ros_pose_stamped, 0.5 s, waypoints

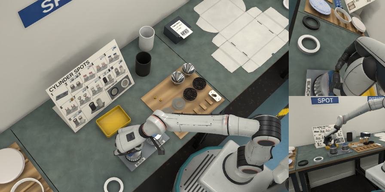R 512 353 87, 0 0 -100, 58 82 0, 0, tips 24 51 154, 26 81 156, 9 63 91, -15 60 81, -31 59 74. Base. Camera 214 678 1566, 26 -36 -89, -76 -65 4
pose: {position: {x: 0.5122, y: 0.3529, z: 0.0871}, orientation: {x: 0.302, y: 0.953, z: -0.002, w: 0.001}}
gripper: {position: 0.0001}
thumb: {thumb_x: 0.0244, thumb_y: 0.0508, thumb_z: 0.1542}
index: {index_x: 0.0258, index_y: 0.0809, index_z: 0.1560}
middle: {middle_x: 0.0095, middle_y: 0.0635, middle_z: 0.0914}
ring: {ring_x: -0.0146, ring_y: 0.0600, ring_z: 0.0813}
little: {little_x: -0.0311, little_y: 0.0587, little_z: 0.0741}
base: {forward: 0.0000, left: 0.0000, turn_left: 0.000}

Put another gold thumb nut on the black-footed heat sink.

pose: {position: {x: 0.5114, y: 0.3525, z: 0.0841}, orientation: {x: 0.335, y: 0.942, z: -0.003, w: 0.001}}
gripper: {position: 0.0000}
thumb: {thumb_x: 0.0248, thumb_y: 0.0537, thumb_z: 0.1532}
index: {index_x: 0.0262, index_y: 0.0779, index_z: 0.1548}
ring: {ring_x: -0.0148, ring_y: 0.0597, ring_z: 0.0814}
little: {little_x: -0.0304, little_y: 0.0590, little_z: 0.0737}
